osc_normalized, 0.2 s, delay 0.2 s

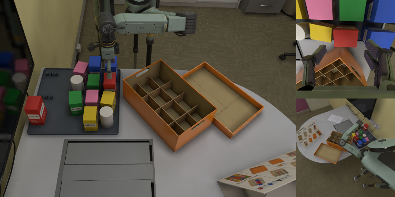R 535 -253 196, 0 0 -100, -95 31 0, 90. Base. Camera 1389 -469 1098, -55 28 -79, 37 93 6

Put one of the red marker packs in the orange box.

[0.002, -0.002, -0.002, 0.000, 0.000, 0.000, -0.50, 0.000, 0.000, 0.000]
